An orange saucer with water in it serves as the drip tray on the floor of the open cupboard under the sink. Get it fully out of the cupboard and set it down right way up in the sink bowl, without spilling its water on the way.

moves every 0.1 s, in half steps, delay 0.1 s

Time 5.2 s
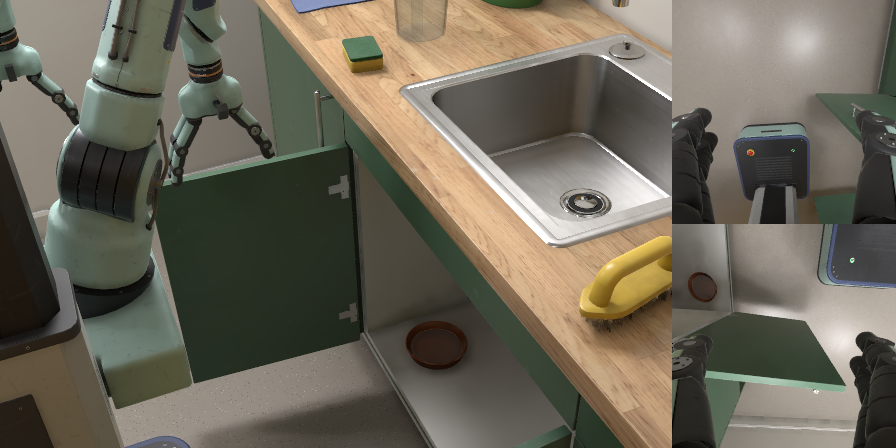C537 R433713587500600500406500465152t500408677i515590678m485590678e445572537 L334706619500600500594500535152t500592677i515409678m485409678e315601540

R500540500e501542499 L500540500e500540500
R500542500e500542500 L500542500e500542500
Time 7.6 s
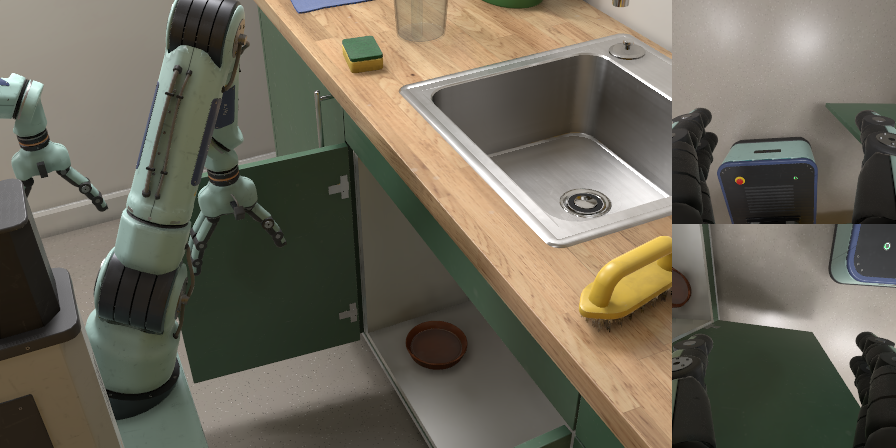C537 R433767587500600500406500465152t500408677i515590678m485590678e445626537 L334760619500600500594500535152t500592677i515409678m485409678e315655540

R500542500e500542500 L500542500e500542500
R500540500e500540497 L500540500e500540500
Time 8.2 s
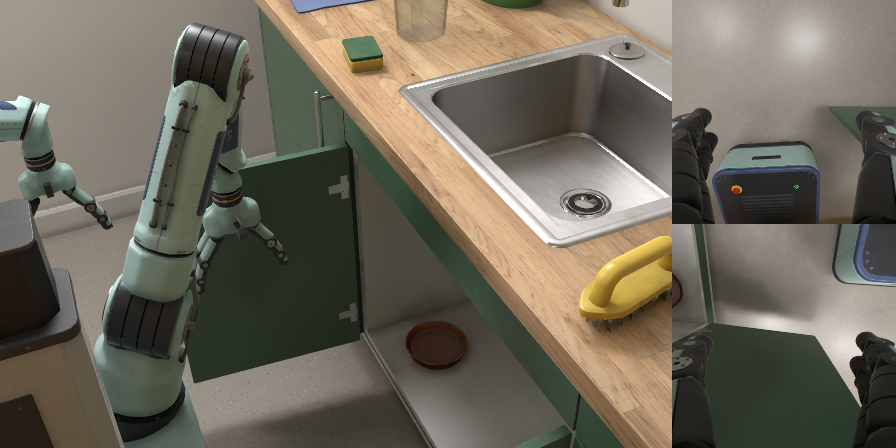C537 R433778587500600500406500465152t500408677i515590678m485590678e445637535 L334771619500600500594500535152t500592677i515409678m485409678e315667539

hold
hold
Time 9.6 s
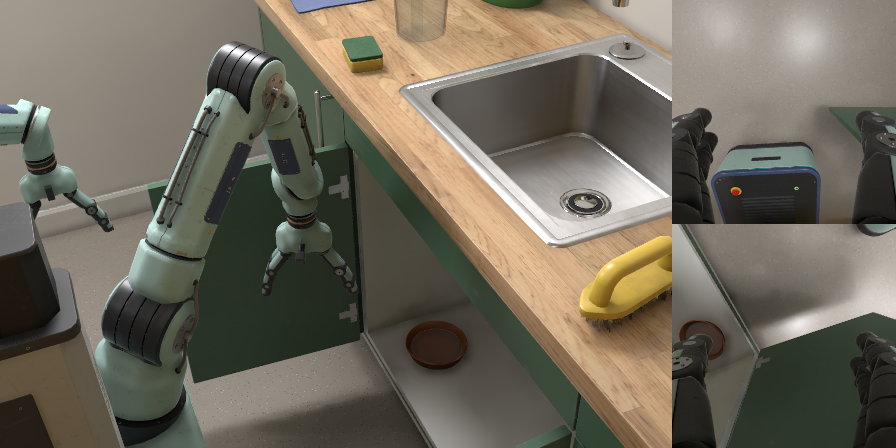C537 R471797592500600504402499519152t500408677i515590678m485590678e458650547 L334772619500600500594500535152t500592677i515409678m485409678e315667539

R561562507506538497500
R555564505504538496500
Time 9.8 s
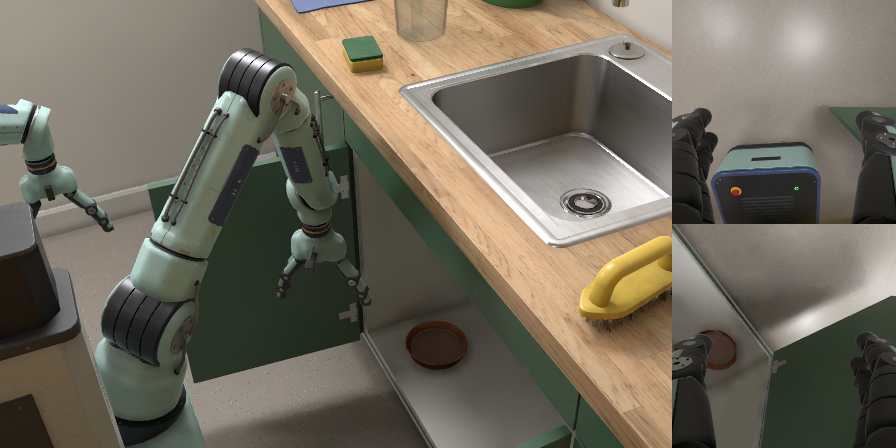C537 R477804593501600505405499533152t500408677i515590678m485590678e461656551 L334772619500600500594500535152t500592677i515409678m485409678e315667539

R550564505503538497500
R546566506504538498500
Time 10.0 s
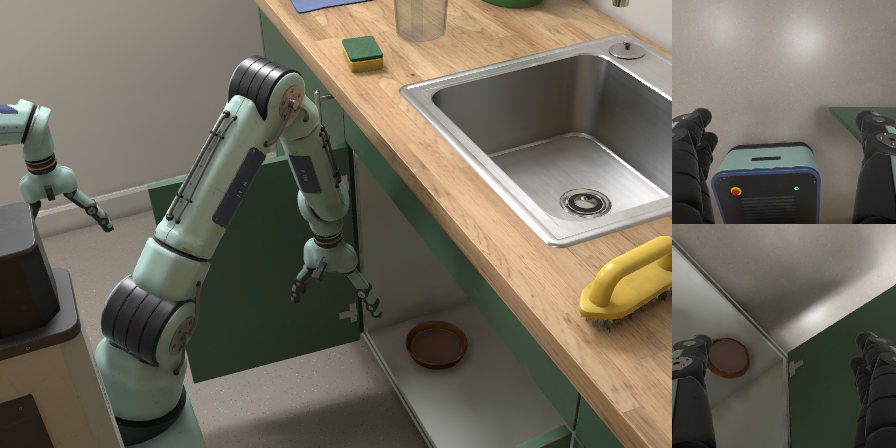C537 R483811594503600506411500546152t500408677i515590678m485590678e463661555 L334772619500600500594500535152t500592677i515409678m485409678e315667539

R544568508506538497500
R540568507504538496500
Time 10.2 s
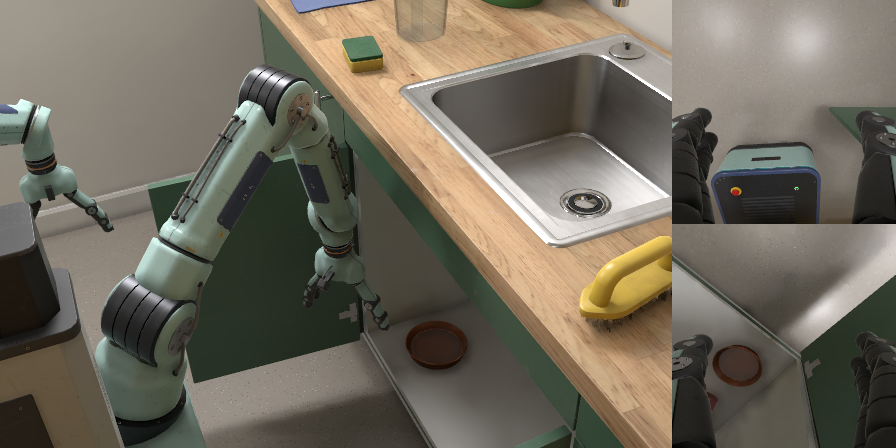C537 R488818595504600507419500558152t500408677i515590678m485590678e466667559 L334772619500600500594500535152t500592677i515409678m485409678e315667539

R536566508503538497500
R536564508503538497500
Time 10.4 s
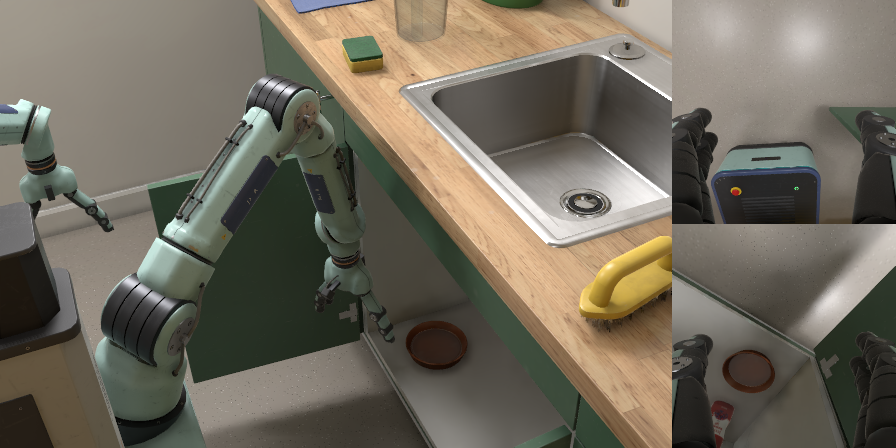C537 R492825595506600507428500569152t500408677i515590678m485590678e468674563 L334772619500600500594500535152t500592677i515409678m485409678e315667539

R534564510504538496500
R533562511504538496500
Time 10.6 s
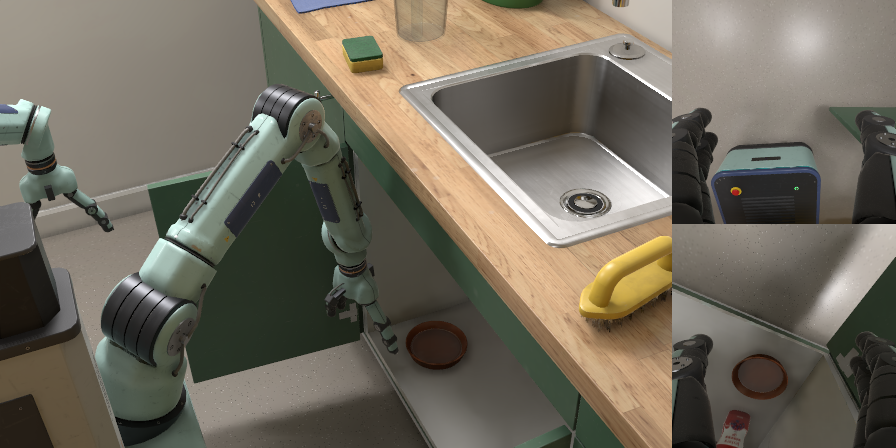C537 R496832596508599507439500579152t500408677i515590678m485590678e469680567 L334772619500600500594500535152t500592677i515409678m485409678e315667539

R535558513503538497500
R533554514501538496500
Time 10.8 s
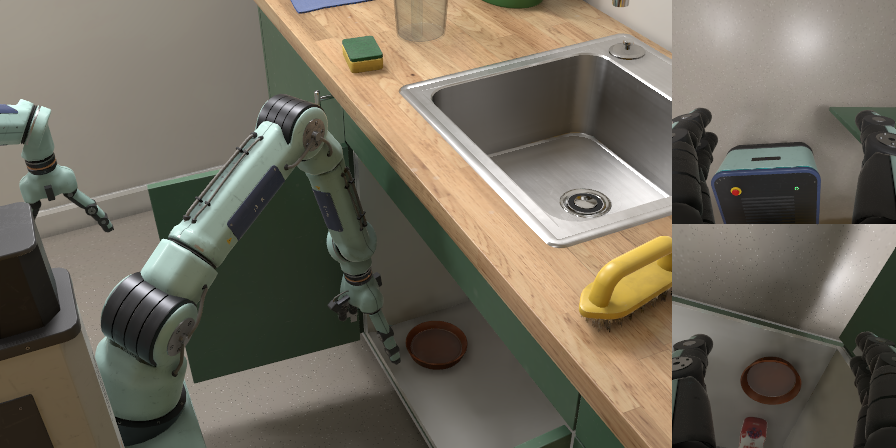C537 R500839598510599506451500587152t500408677i515590678m485590678e470687570 L334772619500600500594500535152t500592677i515409678m485409678e315667539

R535552515501538496500
R535548518501538496500
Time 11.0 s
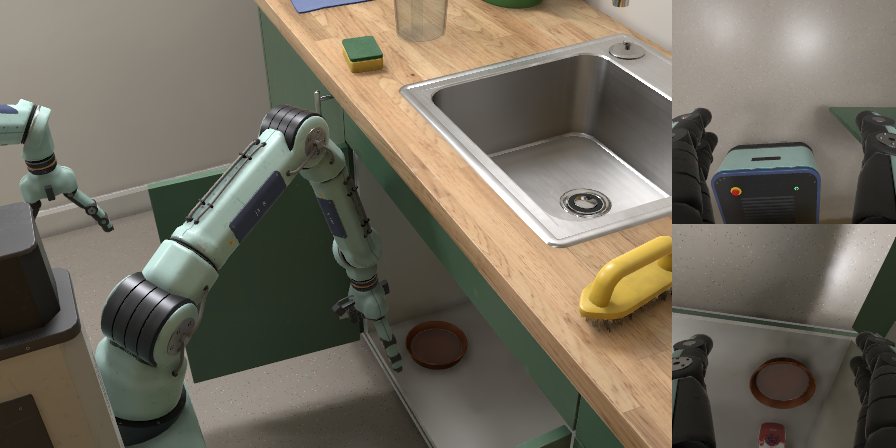C537 R503844600512599505464500593152t500408677i515590678m485590678e469693573 L334772619500600500594500535152t500592677i515409678m485409678e315667539

R539544519501538496500
R539538525501538496500
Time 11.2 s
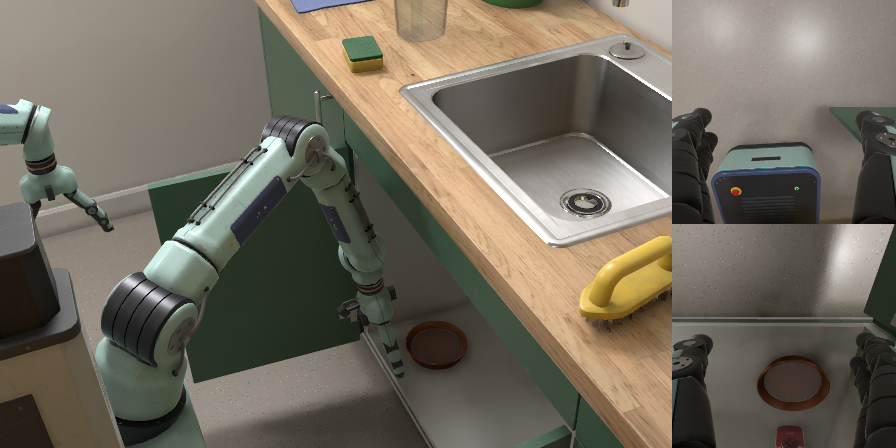C537 R507849602514599503478500597152t500408677i515590678m485590678e468700576 L334772619500600500594500535152t500592677i515409678m485409678e315667539

R544532526501538496500
R547526529501536496500
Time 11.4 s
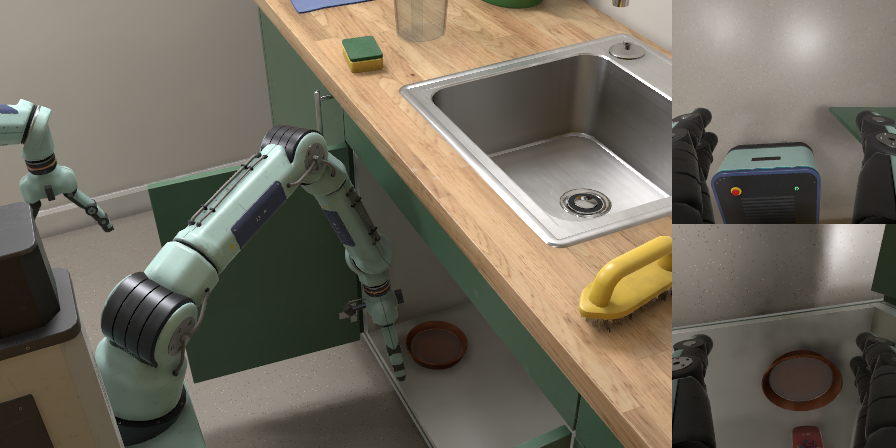C537 R513854605516599500496500600152t500408677i515590678m485590678e467706579 L334772619500600500594500535152t500592677i515409678m485409678e315667539

R551520530501536496500
R557514533500538494500
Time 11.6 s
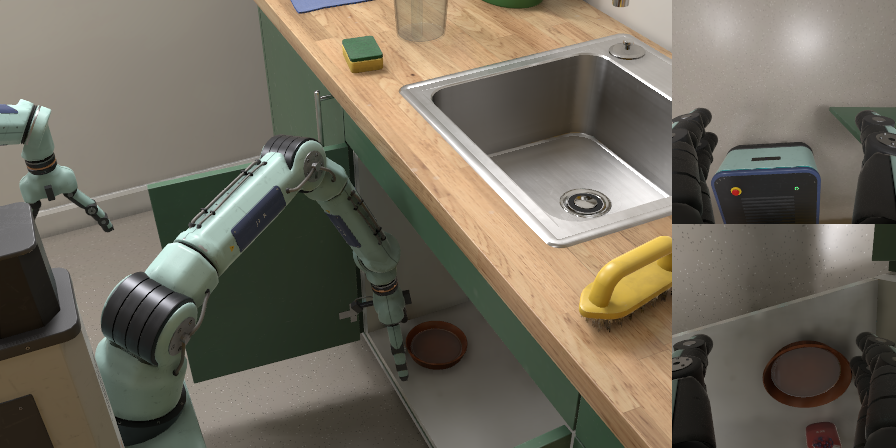C537 R518855608516599499506500600152t500408677i515590678m485590678e466712580 L334772619500600500594500535152t500592677i515409678m485409678e315667539

R561506537500538494500
R560498538501534496500e492562509
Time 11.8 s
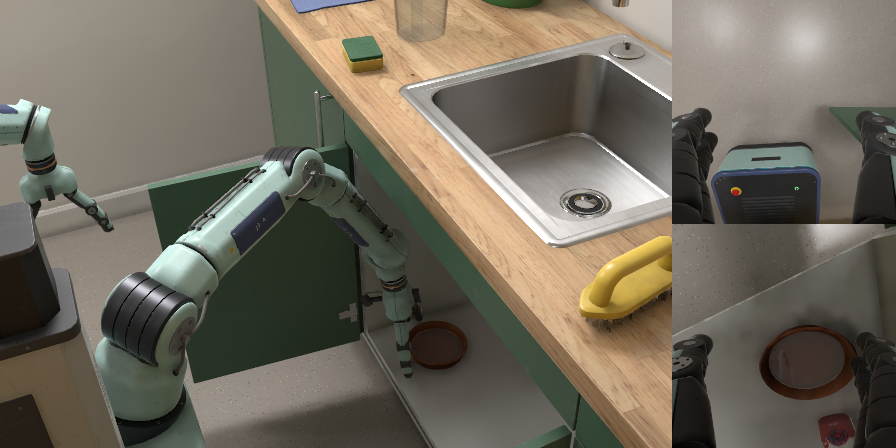C537 R524856611518598496520501598152t500408677i515590678m485590678e465719582 L334772619500600500594500535152t500592677i515409678m485409678e315667539

R555494534501530496500
R541492526500522497500
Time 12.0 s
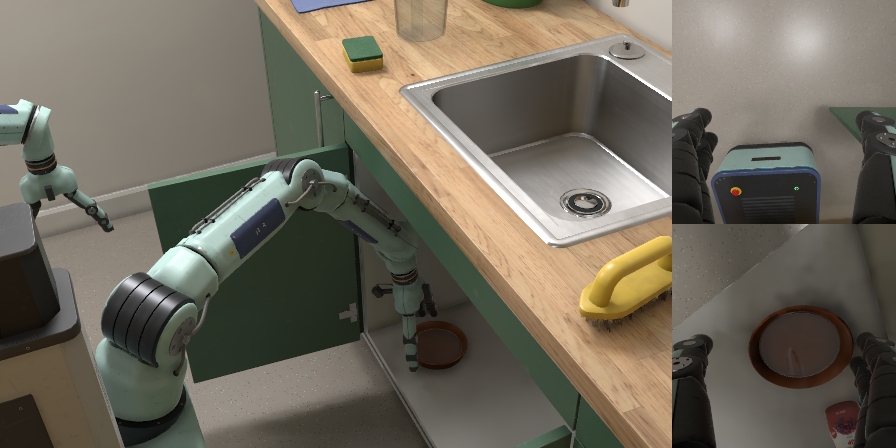C537 R530855615518598494531500595152t500408677i515590678m485590678e465726582 L334772619500600500594500535152t500592677i515409678m485409678e315667539

R529494516500514497500
R516496506
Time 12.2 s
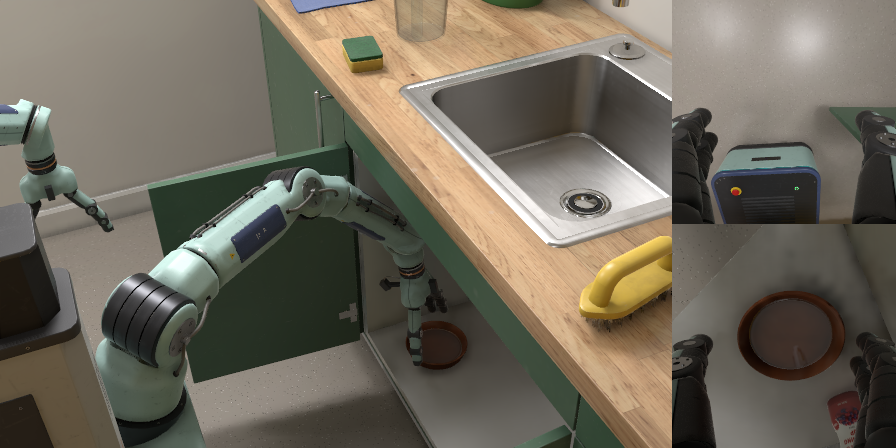C537 R533855617518598492537500593152t500408677i515590678m485590678e466730582 L334772619500600500594500535152t500592677i515409678m485409678e315667539

hold
hold
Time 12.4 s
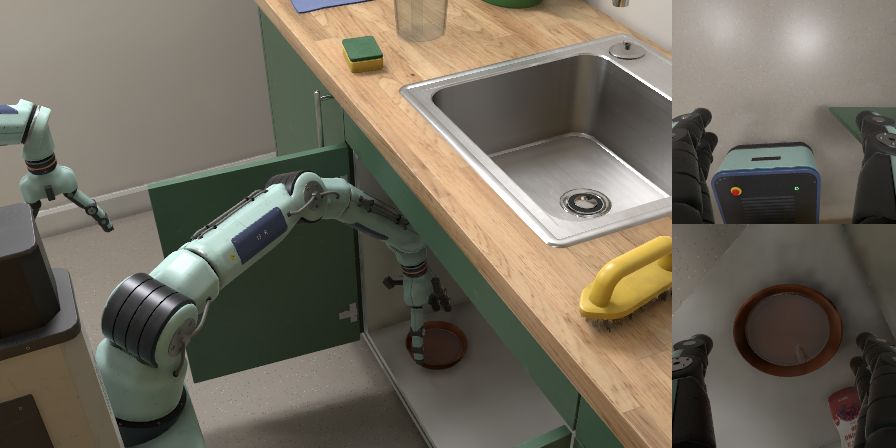C537 R534855617519598492538500593152t500408677i515590678m485590678e466730581 L334772619500600500594500535152t500592677i515409678m485409678e315667539

hold
R503506503
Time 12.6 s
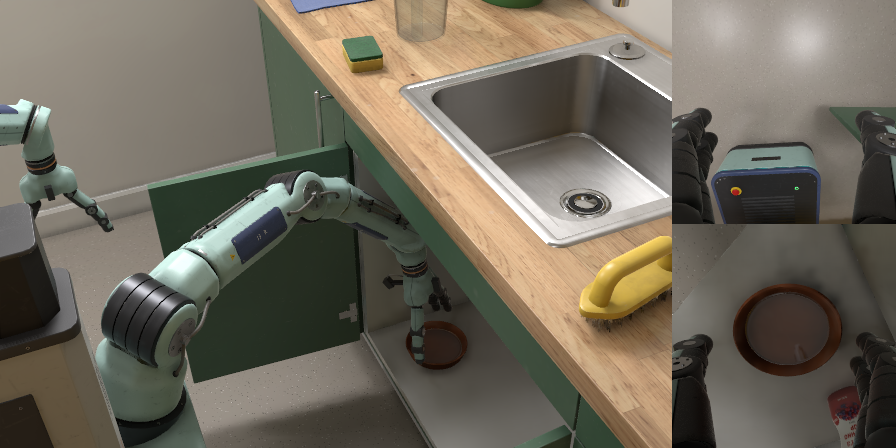C537 R534855617519598492537500593152t500408677i515590678m485590678e466730582 L334772619500600500594500535152t500592677i515409678m485409678e315667539

R507514504
R511530499
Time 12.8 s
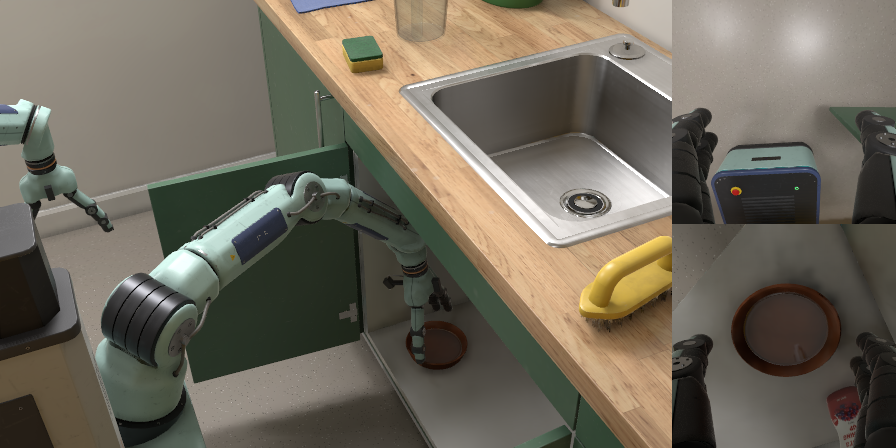C537 R535856618519598493537500593152t500408677i515590678m485590678e466732581 L334772619500600500594500535152t500592677i515409678m485409678e315667539

R513542498
R511542497
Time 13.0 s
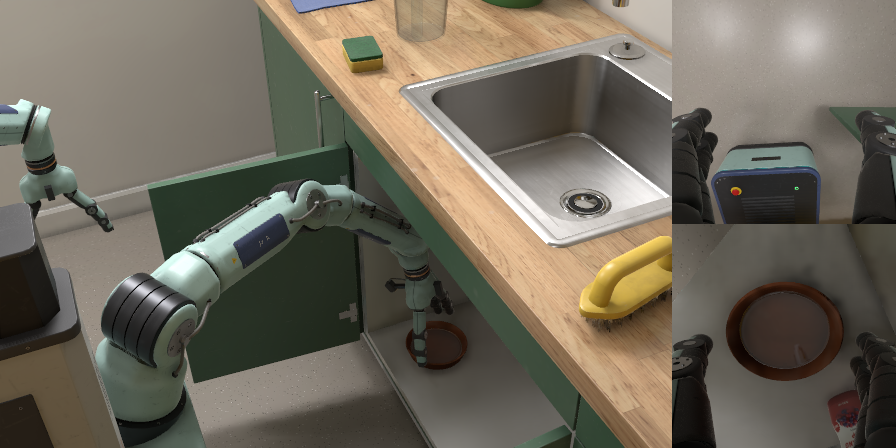C537 R536860617519598492537500593152t500408677i515590678m485590678e468738580 L334772619500600500594500535152t500592677i515409678m485409678e315667539

R507534498
R507524498
